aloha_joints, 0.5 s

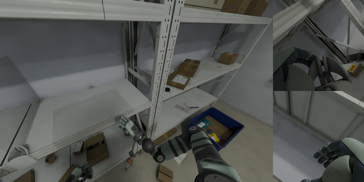R joints 54 48 71 121 -70 6 -138, 479 -61 1075, 79 56 -25, 25 9 96, 44, tips 12 11 105, 18 68 106, 3 68 106, -10 68 102. L joints 89 49 8 116 -57 14 -104, 387 181 848, 25 -36 -90, -76 51 -41, 44, tips 12 -11 104, 20 -69 106, 5 -66 105, -9 -36 47. Torso joints 802. Base. Head -22 36. Camera 135 -33 1551, 75 -30 -58, -37 -93 0
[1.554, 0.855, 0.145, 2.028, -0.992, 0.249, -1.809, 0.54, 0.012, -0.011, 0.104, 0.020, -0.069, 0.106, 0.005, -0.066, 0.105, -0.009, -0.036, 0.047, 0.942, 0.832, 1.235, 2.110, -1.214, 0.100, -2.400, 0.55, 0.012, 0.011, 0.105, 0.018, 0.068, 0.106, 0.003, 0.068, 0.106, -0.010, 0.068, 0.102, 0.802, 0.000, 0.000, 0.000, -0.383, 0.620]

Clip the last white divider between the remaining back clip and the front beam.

[1.553, 0.855, 0.146, 2.027, -0.993, 0.248, -1.808, 0.36, 0.016, -0.047, 0.093, 0.018, -0.051, 0.103, 0.005, -0.049, 0.100, -0.009, -0.037, 0.047, 0.749, 0.458, 1.327, 1.754, -1.231, -0.169, -2.445, 0.55, 0.012, 0.011, 0.104, 0.018, 0.068, 0.106, 0.003, 0.067, 0.106, -0.011, 0.068, 0.102, 0.802, 0.000, 0.000, 0.000, -0.381, 0.620]
